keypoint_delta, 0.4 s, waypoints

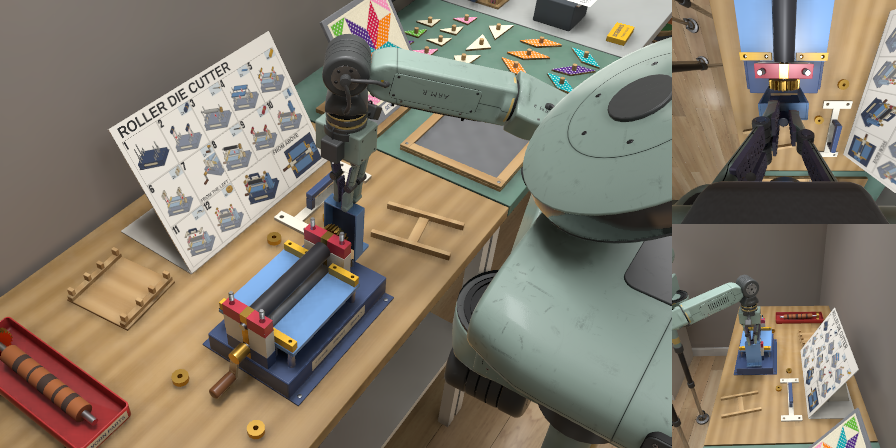R 21 819 945, 0 100 1, -81 0 59, 12. Base. Camera 1022, 0 68 73, 100 -1 0

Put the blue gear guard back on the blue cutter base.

R488504483490500506509500493 B500500500
